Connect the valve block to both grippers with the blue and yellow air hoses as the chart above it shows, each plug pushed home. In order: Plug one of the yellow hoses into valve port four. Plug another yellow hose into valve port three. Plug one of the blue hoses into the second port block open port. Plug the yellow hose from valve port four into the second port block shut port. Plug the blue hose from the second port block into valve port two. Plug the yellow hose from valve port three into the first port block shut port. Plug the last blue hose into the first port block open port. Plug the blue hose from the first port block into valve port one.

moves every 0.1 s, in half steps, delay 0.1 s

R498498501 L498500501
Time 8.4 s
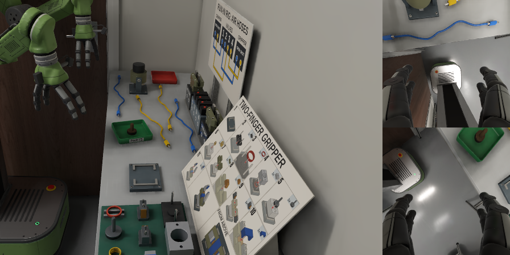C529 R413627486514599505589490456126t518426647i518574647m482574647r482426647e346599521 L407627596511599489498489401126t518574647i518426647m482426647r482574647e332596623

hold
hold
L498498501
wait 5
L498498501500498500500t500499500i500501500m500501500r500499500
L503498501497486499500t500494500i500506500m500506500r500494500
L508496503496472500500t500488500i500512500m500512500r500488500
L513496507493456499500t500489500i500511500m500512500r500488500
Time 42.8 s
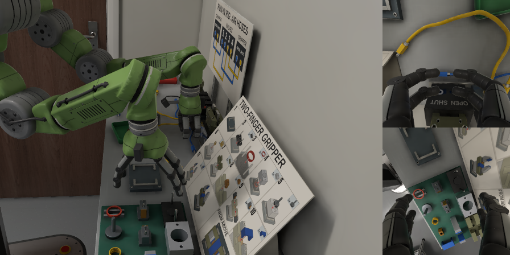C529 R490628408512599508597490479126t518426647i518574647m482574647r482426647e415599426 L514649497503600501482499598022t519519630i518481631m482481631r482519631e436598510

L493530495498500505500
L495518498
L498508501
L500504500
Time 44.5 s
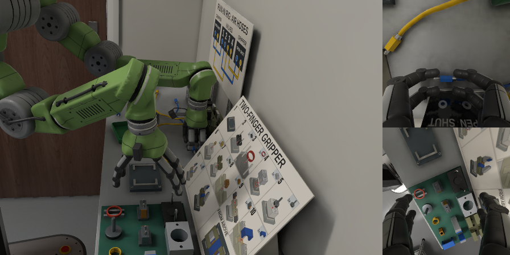C529 R489628408512599508597490479126t518426647i518574647m482574647r482426647e415599426 L518658497500600500481500598022t519519630i518481631m482481631r482519631e442591510

L496522502
L493514499
L488504499
L477498498
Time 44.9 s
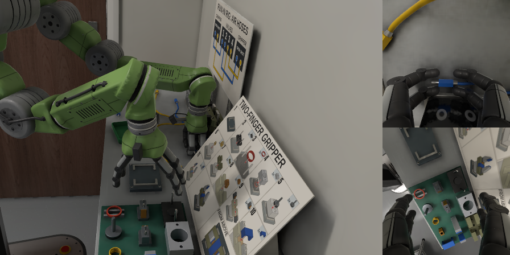C529 R489627408512599508597490479126t518426647i518574647m482574647r482426647e415599426 L518662497500600500480500598022t519519630i518481631m482481631r482519631e441593510

L464498496
L456498493
L456498493
L458500492
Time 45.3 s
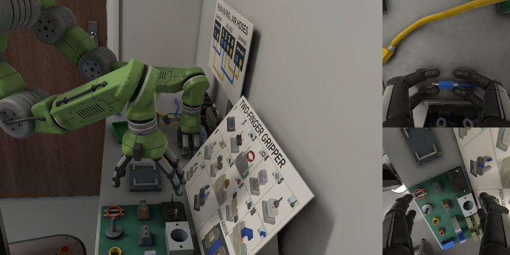C529 R489627408512599508597490479126t518426647i518574647m482574647r482426647e415599426 L511662495501600500480500598022t519519630i518481631m482481631r482519631e434601510

L462500492
L476498496
L489494501
L499478503
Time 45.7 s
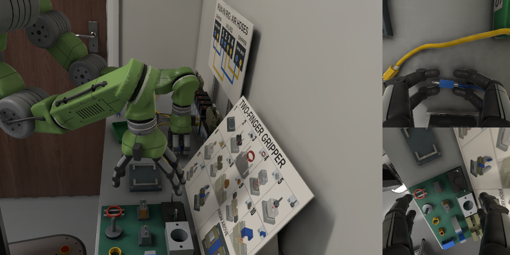C529 R489627408512599508597490479126t518426647i518574647m482574647r482426647e416599426 L505662494501600500480500598022t519519630i518481631m482481631r482519631e429605510

L501464502
L501470502
L498488501
hold
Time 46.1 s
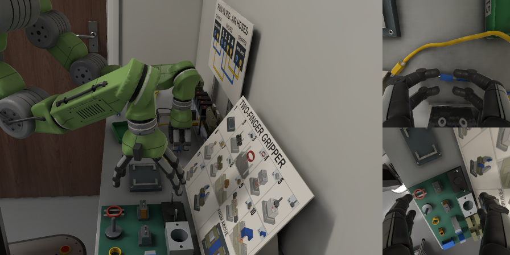C529 R489627408512599508597490479126t518426647i518574647m482574647r482426647e415599426 L506657494500600500480500598022t519519630i518481631m482481631r482519631e430604510

hold
L498496501500514500500
L498490501500532500500
L497486504500548500500
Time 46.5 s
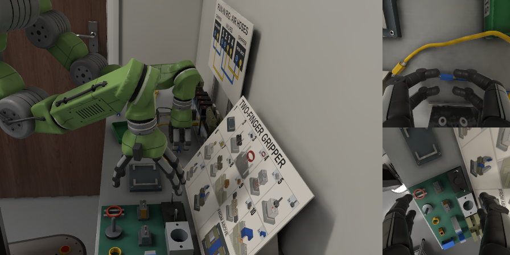C529 R489627408512599508597490479126t518426647i518574647m482574647r482426647e416599426 L506656494500600500486500599022t519519630i518481631m482481631r482519631e430603510

L497486504500558500500
L496488504500564500500
L496490506500566500500
L497492508500566500500
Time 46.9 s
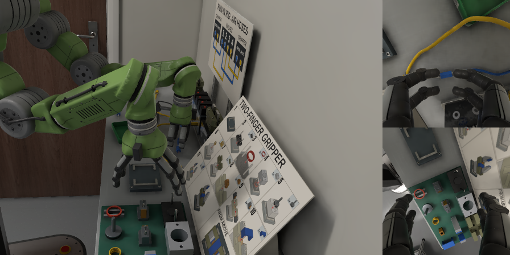C529 R489627408512599508597490479126t518426647i518574647m482574647r482426647e415599426 L506654495500600500528500596022t519519630i518481631m482481631r482519631e430603510

L498490510500566500500e502500504
L498492510500566500500e502502504
L499494512500566500500e502502504
L497496513500566500500e500498504
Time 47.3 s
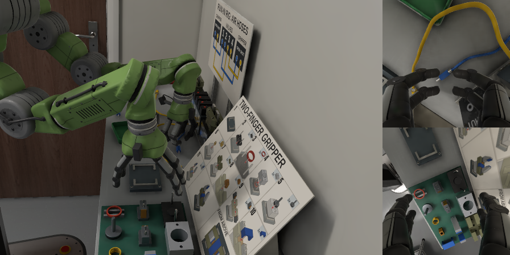C529 R489628408512599508597490479126t518426647i518574647m482574647r482426647e416599426 L506652496500600500569500572022t519519630i518481631m482481631r482519631e431603511

L497498513500564500500e498498505
L496500511500556500500e498500505
L498504510500546500500e500502504
L497504508500536500500
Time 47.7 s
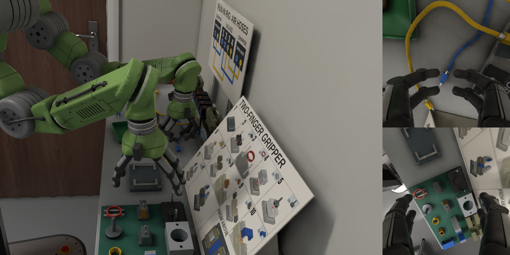C529 R489627408512599508597490479126t518426647i518574647m482574647r482426647e416599426 L506652499500600500593500537022t519519630i518481631m482481631r482519631e431603512

L497504504500526500500
L496504502500516500500
L498504501500508500500
L498504501
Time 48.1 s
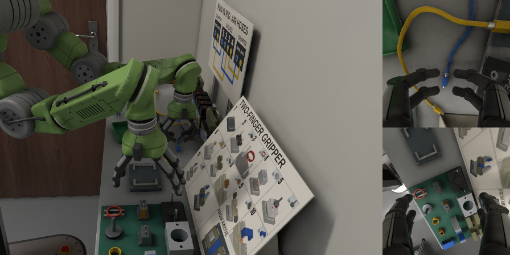C529 R489627408512599508597490479126t518426647i518574647m482574647r482426647e416599426 L506654499500600500598500521022t519519630i518481631m482481631r482519631e431603512

hold
L496500502
hold
hold
hold
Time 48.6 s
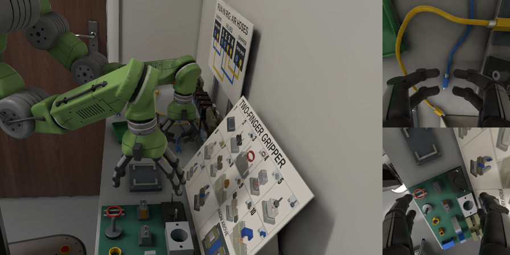C529 R489627408512599508597490479126t518426647i518574647m482574647r482426647e416599426 L506654499500600500598500520022t519519630i518481631m482481631r482519631e430603512

L498504501500508500500
L498512501499514498500
L498518501499518498500
L498522501500518500500
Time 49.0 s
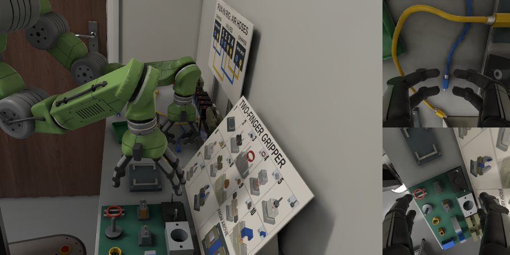C529 R489627408512599508597490479126t518426647i518574647m482574647r482426647e416599426 L506657499500600500599500512022t519519630i518481631m482481631r482519631e430604512

L498524501
L498524501
L498518501
L496512502
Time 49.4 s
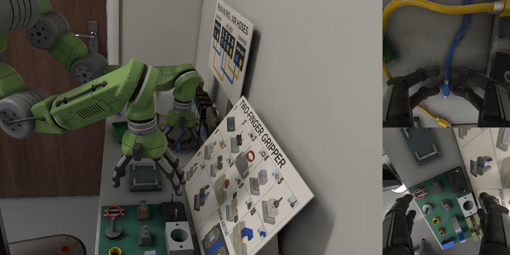C529 R489627408512599508597490479126t518426647i518574647m482574647r482426647e416599426 L506662499499600500600501507022t519519630i518481631m482481631r482519631e430604512

L496506502
hold
hold
hold
Lt500496500i500505500m500505500r500495500
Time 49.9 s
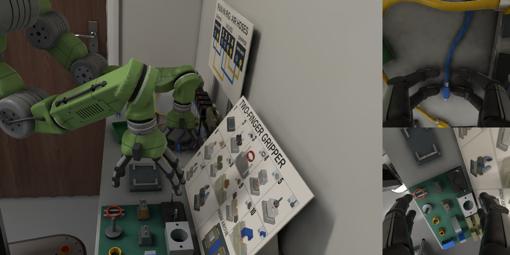C529 R489627408512599508597490479126t518426647i518574647m482574647r482426647e416599426 L506662499500600500600500508021t519519630i518481630m482481630r482519630e430604512

hold
hold
Lt500497500i500504500m500505500r500496500
Li500504500r500496500
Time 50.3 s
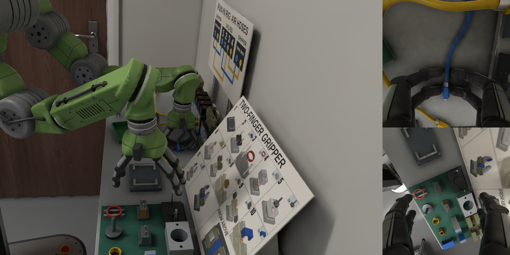C529 R489627408512599508597490479126t518426647i518574647m482574647r482426647e416599426 L506662499500600500600500507012t519515630i518486630m482486630r482515630e430604512

Lt500497500i500504500m500499500r500501500
Lt500497500i500504500m500499500r500501500
Lt500496500i500504500
Li500504501
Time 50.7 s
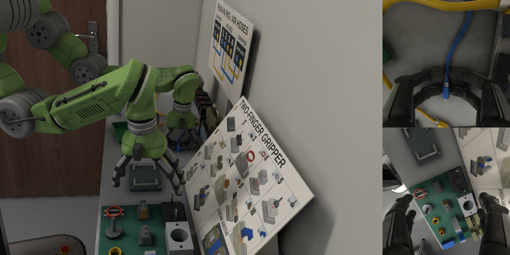C529 R489627408512599508597490479126t518426647i518574647m482574647r482426647e416599426 L506662499500600500600500508003t519511630i518491630m482485630r482515630e430604512

Lt500496500i500504500
Lt500496500i500505500
Lt500501500i500501500
Lt500493495i500512492m500512494r500488494
Lt500486489i500522483m500522485r500478485
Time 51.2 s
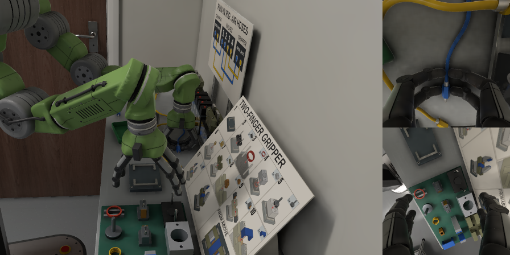C529 R489627408512599508597490479126t518426647i518574647m482574647r482426647e416599426 L506662499500600500600500508003t519511631i518491631m482485630r482515630e430604512

Lt500481485i500528476m500528479r500472479
Lt500482487i500526479m500526481r500474482
Lt499485490i500523483m500523486r500478486
Li500522484m500521487r500479487
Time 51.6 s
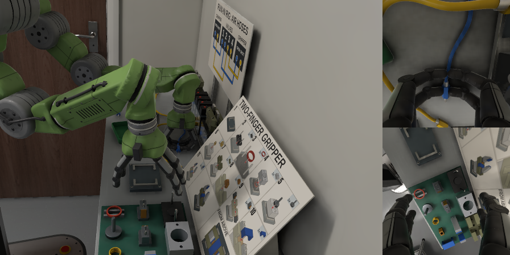C529 R489627408512599508597490479126t518426647i518574647m482574647r482426647e416599426 L506662499500600500600500507000t518509629i518494629m482488628r482511628e430604512

Lm500522486r500479486
Lt500484489i500523482m500523485r500478485
Lt501483488i500524481r500477485
L495488503m500524484r500477484
L492466506502496499500i500525480m500525483r500476483
L491448509501480497500t500482487i500526479m500526482r500475482
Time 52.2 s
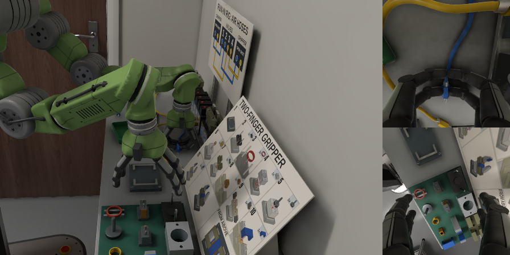C529 R489628408512599508597490479126t518426647i518574647m482574647r482426647e416599426 L505659500500600500600500508000t519509629i518494629m482488629r482511628e429605512

L487446509498458496500m500526481
L488450508497442495500i500526478r500474481
L490456507497436495500
L492460506497434495500t500482486
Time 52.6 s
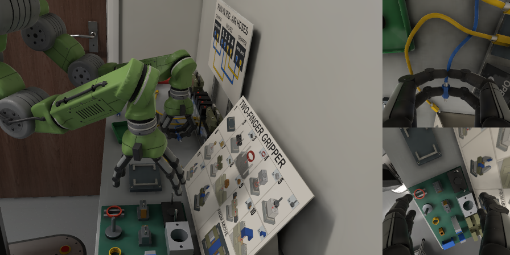C529 R489627408512599508597490479126t518426647i518574647m482574647r482426647e416599426 L504649501504600499590496544000t519508630i518495629m482488629r482511629e427606513

L495462507496434497500m500527480
L496464509496434500500i500526479
L498464510496434500500
L504476512496434502500
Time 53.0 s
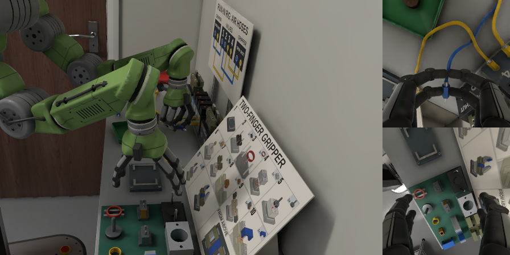C529 R489627408512599508597490479126t518426647i518574647m482574647r482426647e416599426 L503642503507600499560497580000t519509630i518495629m482489629r482511629e427605514

L513498512497436504500t500481485
L516520510498436505500
L517532507498436505500i500527478
L514532506497440504500
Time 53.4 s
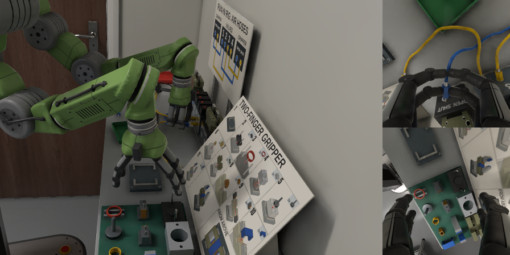C529 R489627408512599508597490479126t518426647i518574647m482574647r482426647e416599426 L507644505503600500517500598000t519509630i518495629m482489629r482511629e431603514

L512530505499448503500
L508526503501460502500
L507524501500470500500
L505520502500482500500
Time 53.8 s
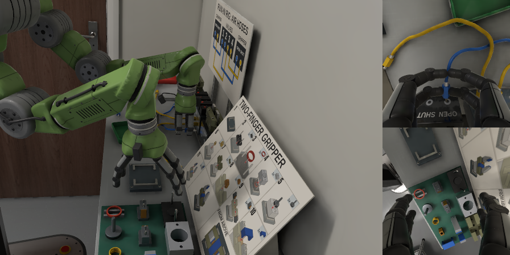C529 R489627408512599508597490479126t518426647i518574647m482574647r482426647e415599426 L509651505501600501486500599000t519509630i518495629m482489629r482511629e433602514

L504516503
L501510502499498498500
L501504502
L499500503
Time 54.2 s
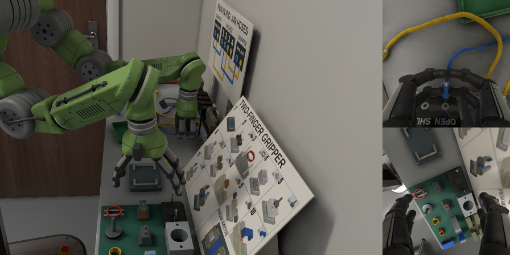C529 R489627408512599508597490479126t518426647i518574647m482574647r482426647e416599426 L510653505501600500483500598000t519509630i518495629m482489629r482511629e433602514

hold
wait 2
L503498501
L510498502
L515498504
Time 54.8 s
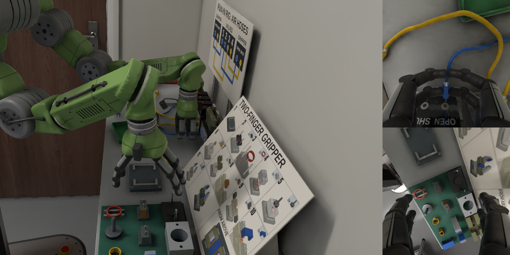C529 R489627408512599508597490479126t518426647i518574647m482574647r482426647e416599426 L511653505502600500483500599000t519509630i518495629m482489629r482511629e434601514

L516498505
L516498505
L515498504
L511498504
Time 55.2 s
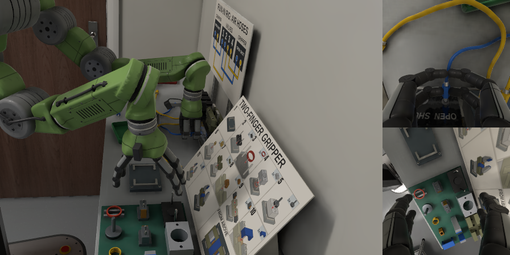C529 R489627408512599508597490479126t518426647i518574647m482574647r482426647e416599426 L515654506501600500483500599000t519509630i518495629m482489629r482511629e438598514

hold
hold
hold
hold
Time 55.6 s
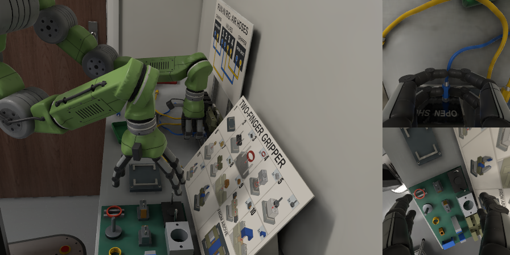C529 R489627408512599508597490479126t518426647i518574647m482574647r482426647e416599426 L516654506501600500483500599000t519509630i518495629m482489629r482511629e438597514

L504496503
L511496504
L516496505
L521496505
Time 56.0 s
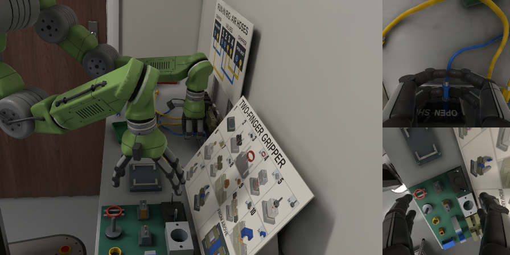C529 R489627408513599508597489479126t518426647i518574647m482574647r482426647e416599426 L516654506501600500483500599000t519509630i518495629m482489629r482512629e440596514

L523496506
L521496507
Lt499480485
hold
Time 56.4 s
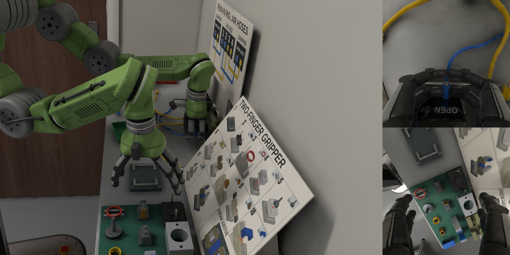C529 R488627408513599508597489479126t518426647i518574647m482574647r482426647e416599426 L518654506501600500483500598000t519509630i518495629m482489629r482512629e441594514

Lr500473480
Lt500480484m500527480
L516496505
L512496505
L504496503
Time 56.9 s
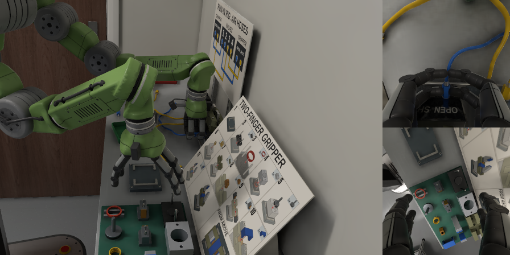C529 R488627408513599508597489479126t518426647i518574647m482574647r482426647e416599426 L518654506501600500483500598000t519509631i518495629m482489629r482512629e441594514

L498496501
L494498501
L494498501
hold
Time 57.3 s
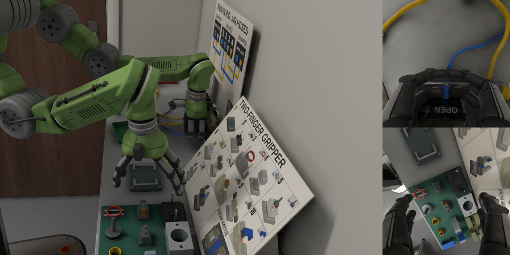C529 R490628408512599508597490479126t518426647i518574647m482574647r482426647e416599426 L518654507502600500483500599000t519509631i518495629m482489629r482512629e439596514

L494498501
hold
L494498501
Lt500484487i500522482m500523483r500477483
L496498500t500495494i500507493m500510493r500490493
L496498502t500507499i500490500m500496500r500504500
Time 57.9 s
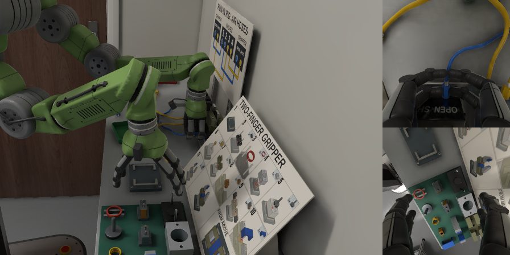C529 R489628408512599508597490479126t518426647i518574647m482574647r482426647e415599426 L518653507502600500483500599000t519509631i518495630m482489630r482511629e440596514

Lt500510500i500486501m500492501r500508501
Lt500510501i500485502m500491502r500509502
L498500501t500505501i500492502
Lt500501500m500498500r500502500
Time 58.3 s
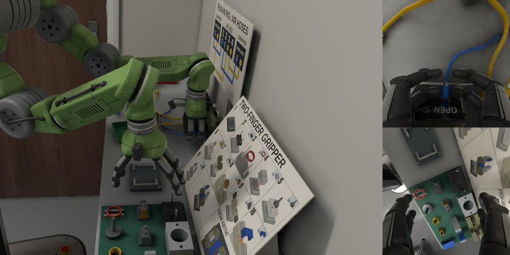C529 R489627408512599508597490479126t518426647i518574647m482574647r482426647e415599426 L517653507502600500483500599022t519519630i518481630m482481631r482519630e440596514

Li500501500
L498496501i500501500m500501500r500499500
L491476500499502498500
L483450497498504496500
